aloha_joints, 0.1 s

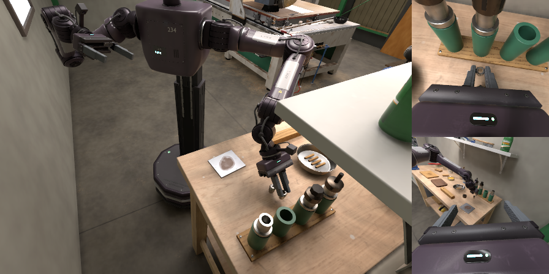R joints 48 50 -18 126 -59 21 -114, 424 -22 1265, 14 96 -24, 96 -7 29, 110. L joints 100 86 -120 99 -46 -39 -37, 501 581 933, 44 52 -73, 76 -65 0, 20. Torso joints 755. Camera 966 447 1542, -70 -22 -68, -32 95 2
[1.752, 1.498, -2.097, 1.727, -0.800, -0.686, -0.648, 0.19, 0.838, 0.871, -0.315, 2.201, -1.035, 0.360, -1.992, 1.00, 0.755]

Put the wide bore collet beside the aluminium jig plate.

[1.792, 1.537, -2.044, 1.798, -0.876, -0.683, -0.684, 0.08, 0.840, 0.838, -0.383, 2.249, -1.034, 0.212, -1.925, 0.85, 0.755]
